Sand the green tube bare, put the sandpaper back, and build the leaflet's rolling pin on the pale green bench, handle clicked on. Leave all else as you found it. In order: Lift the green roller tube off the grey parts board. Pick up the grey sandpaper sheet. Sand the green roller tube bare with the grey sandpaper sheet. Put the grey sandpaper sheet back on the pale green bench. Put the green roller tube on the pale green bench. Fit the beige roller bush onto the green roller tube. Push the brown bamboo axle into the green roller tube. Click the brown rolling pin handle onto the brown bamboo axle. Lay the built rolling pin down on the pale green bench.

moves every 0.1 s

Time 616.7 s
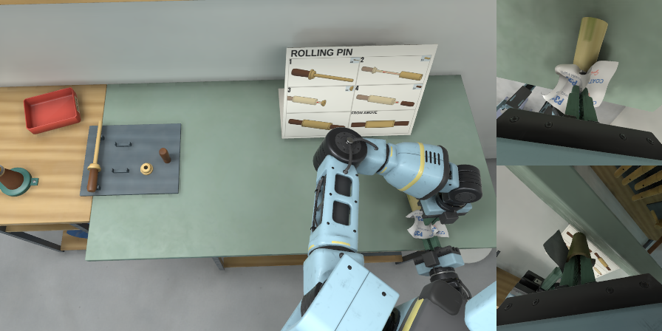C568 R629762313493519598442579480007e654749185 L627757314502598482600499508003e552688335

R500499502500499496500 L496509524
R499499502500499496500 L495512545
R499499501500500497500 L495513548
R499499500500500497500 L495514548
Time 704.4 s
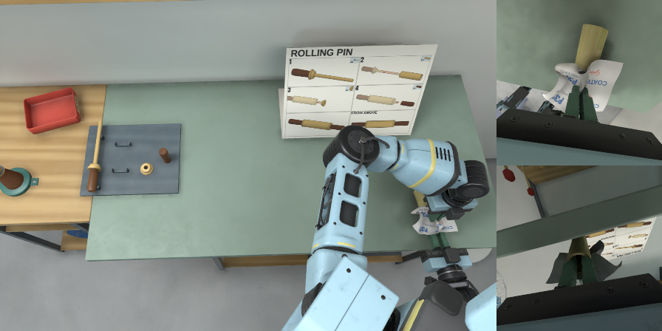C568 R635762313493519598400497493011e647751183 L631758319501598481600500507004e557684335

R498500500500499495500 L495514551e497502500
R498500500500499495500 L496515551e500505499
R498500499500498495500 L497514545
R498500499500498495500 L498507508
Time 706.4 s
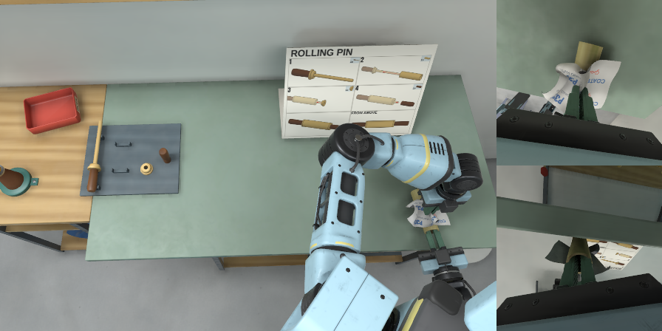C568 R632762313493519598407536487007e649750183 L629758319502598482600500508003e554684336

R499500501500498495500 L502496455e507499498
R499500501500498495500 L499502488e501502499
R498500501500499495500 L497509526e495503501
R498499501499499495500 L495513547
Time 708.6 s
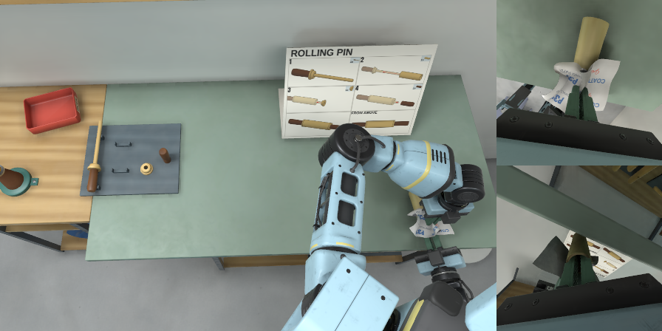C568 R631762313493519598423561483007e651750184 L628757316502598481600500507003e554684336

R499500501500499496500 L495515551
R499500500500499496500 L494515550e499503500
R499500500500499495500 L494514543
R499500500500499495500 L497507510
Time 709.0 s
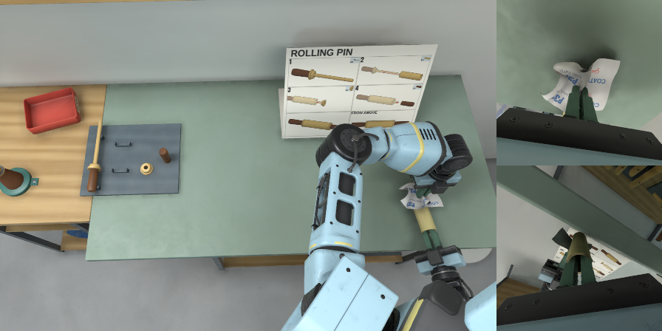C568 R630762313493519598427566482007e652750185 L626761337502598481600500507003e553685336

R499500500500499496500 L500500472
R499500500500498496500 L502496451
R499500500500498496500 L501495447
R499500501500499496500 L501495447e506498499
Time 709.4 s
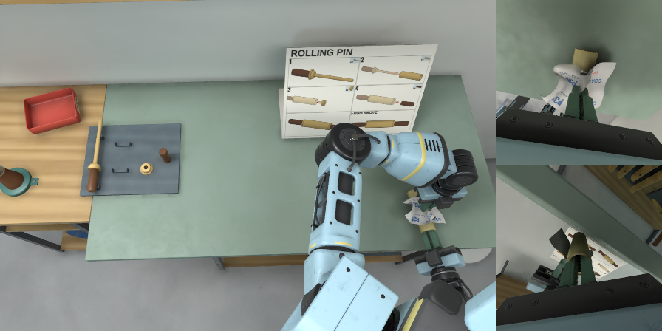C568 R630762313493519598432571481007e653749185 L627758321502598482600499508003e552684336

R500500501500499496500 L500496454e508498499
R500500502500499496500 L498503489e502501499
R500500502500499495500 L497509524e496503500
R500499503499499495500 L495513546
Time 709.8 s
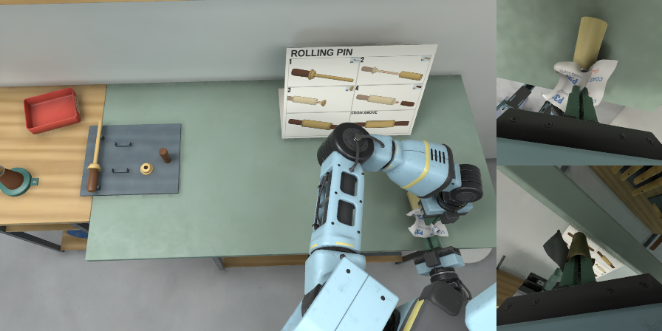C568 R630762313493518598437575481007e653749185 L627757316502598481600499507003e553683336

R500499501499499496500 L494514550
R499500500500499496500 L495515550
R499500499500499495500 L495514544
R499500499500499495500 L498508510
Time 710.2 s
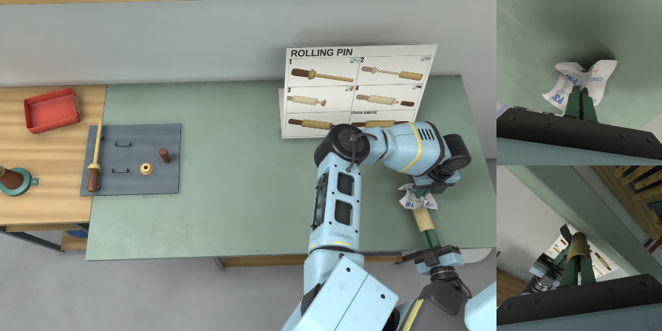C568 R629762313493519598443579480007e655749186 L625761337502598481600500507003e552685336

R499500499501499496500 L500501472
R499501500501499496500 L502496450e499496501
R499500501500499495500 L502495446e503496501
R499500501500499495500 L502495446e506498499
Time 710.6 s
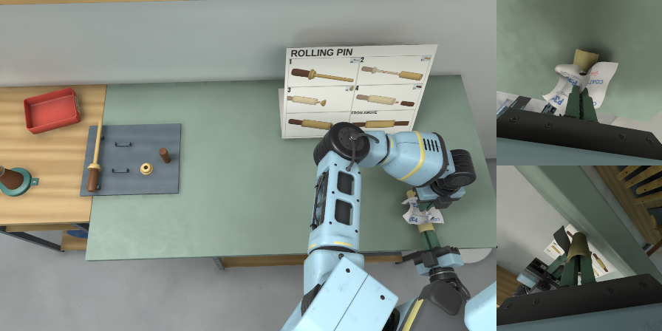C568 R629762313493519598448583480007e655749185 L626758321502598482600500508003e552683336

R499500501500499496500 L501496454
R499499501499499496500 L500502489
R499499501499499495500 L497509526
R498500502500499495500 L495514547
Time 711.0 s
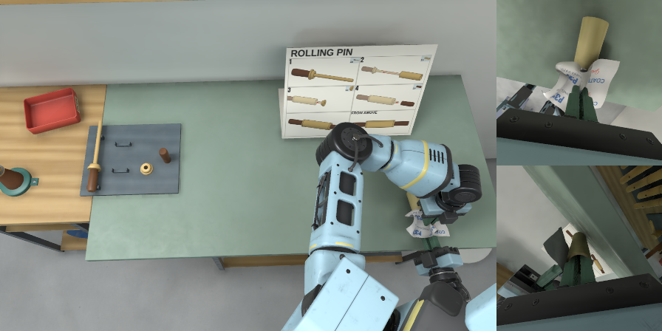C568 R629762313493519598454587480007e656749186 L626757316502598481600500507003e552683336

R498500501500499496500 L495515550
R498499501500498496500 L495515550
R499500500500498496500 L495514544
R499500500500499496500 L497507509e500500500
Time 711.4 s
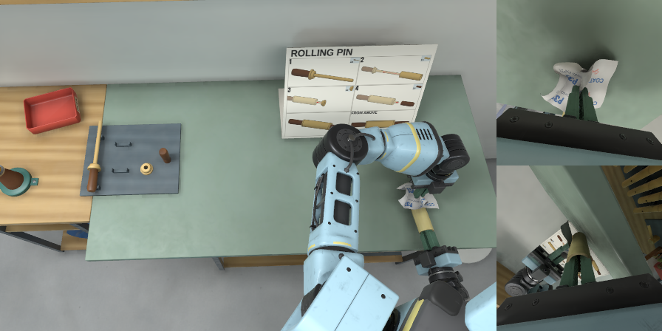C568 R629762313493519598461590480007e657748186 L624761337502598481600500507003e551685336

R499500500500499496500 L499500471e498496502
R499500500500498496500 L501496451
R499501500501498496500 L501495447
R499500501500499495500 L501495447
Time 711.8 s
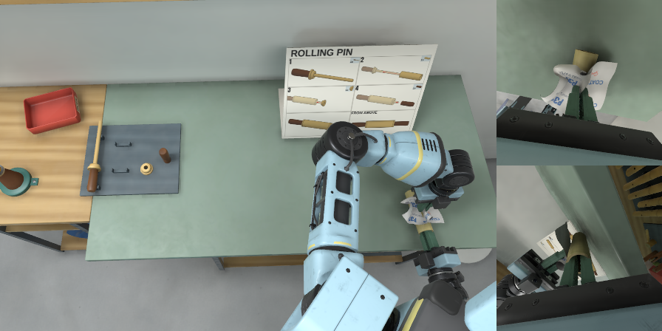C568 R628762312493519598467592480007e657748186 L625758321502598482600499508003e551683337

R499500502500499495500 L501496454
R500500502500499496500 L499502488
R500500502500499496500 L497509524
R499499502499499495500 L495513547e493502500
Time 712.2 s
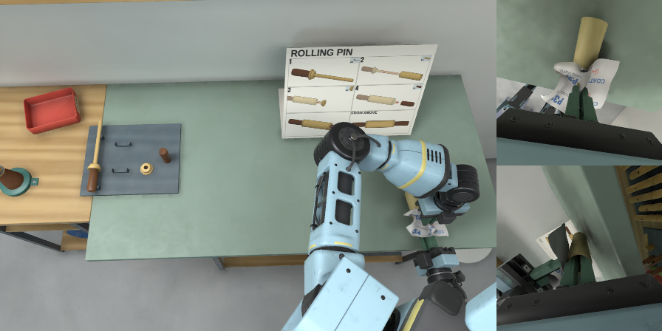C568 R628762313493518598473594481007e657748187 L625757316502598481600499507003e551684336

R499499501499499495500 L494514551e496502500
R500500500500499496500 L494515550e499504499
R500501499500499496500 L495514543
R500500500500499496500 L497507510
